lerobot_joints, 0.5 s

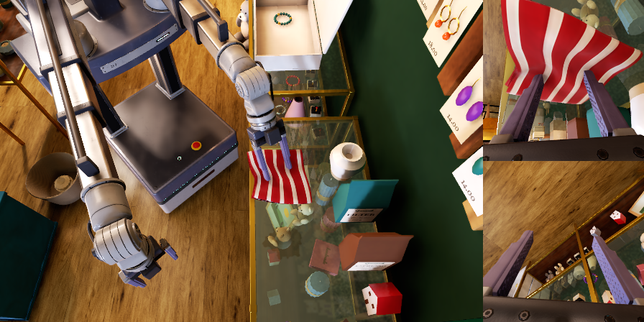R joints 16 121 156 0 -90 -16, 702 -354 -11, 0 0 -100, 0 100 0, 80. L joints -12 69 97 0 -60 0, 720 20 22, 49 -11 -86, 22 98 0, 54. Torso joints 478. Camera 963 -281 742, -39 30 -87, 67 74 -4
{"right_j1.pos": 15.7, "right_j2.pos": 121.0, "right_j3.pos": 156.5, "right_j4.pos": 0.0, "right_j5.pos": -90.1, "right_j6.pos": -15.7, "right_grip.pos": 100, "left_j1.pos": -12.5, "left_j2.pos": 69.2, "left_j3.pos": 96.9, "left_j4.pos": 0.2, "left_j5.pos": -59.7, "left_j6.pos": -0.2, "left_grip.pos": 68, "t1.pos": 478.2}

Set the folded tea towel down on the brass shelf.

{"right_j1.pos": 15.7, "right_j2.pos": 121.1, "right_j3.pos": 156.6, "right_j4.pos": 0.0, "right_j5.pos": -90.1, "right_j6.pos": -15.7, "right_grip.pos": 100, "left_j1.pos": -8.5, "left_j2.pos": 36.2, "left_j3.pos": 63.5, "left_j4.pos": -0.1, "left_j5.pos": -60.2, "left_j6.pos": 0.1, "left_grip.pos": 100, "t1.pos": 478.0}
